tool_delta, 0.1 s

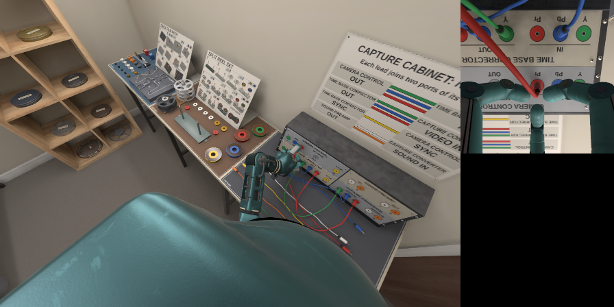R 297 611 409, 71 24 66, -50 -49 71, 19, tips 0 -19 134, 15 9 134, -15 9 134. Base. Camera 1614, 0 84 55, 100 0 0

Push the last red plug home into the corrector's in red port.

R500497474502502510505t500498502i503502502m498501502 B500500500
